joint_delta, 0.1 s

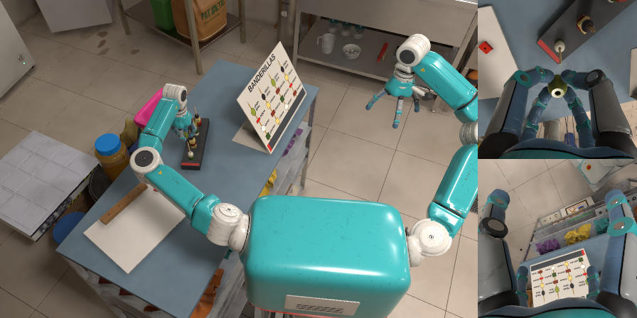R joints 116 55 -69 78 -62 115 146, 440 -205 435, 0 0 -100, 0 100 0, 126, tips 0 -73 123, 72 0 123, 0 72 123, -72 0 123. L joints 68 78 -55 74 -87 98 16, 497 509 188, 1 -1 -100, 100 7 1, 18, tips 0 15 123, 15 0 123, 0 -17 122, -17 0 123. Torso joints 481. Base. Camera -491 124 1313, 61 11 -78, 12 -99 -5

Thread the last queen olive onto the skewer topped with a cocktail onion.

L509488498488494503500485t500489495i485500492m500514493r516500492 B500500500
